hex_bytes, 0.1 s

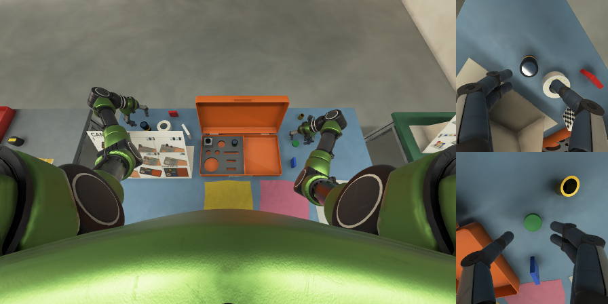R 396 876 414, 0 100 0, 97 0 -24, 59, tips 0 -39 146, 12 38 147, -12 37 147. L -481 820 512, 0 100 0, 77 0 64, 63, tips 0 41 146, 12 -39 146, -12 -40 146. Base. Head 0 69. Camera 939, 0 93 36, 100 0 0

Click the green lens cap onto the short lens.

80080080080080080086E8008008008008008008008008008008008008008008007EF800800800800800800800800800800800800800800
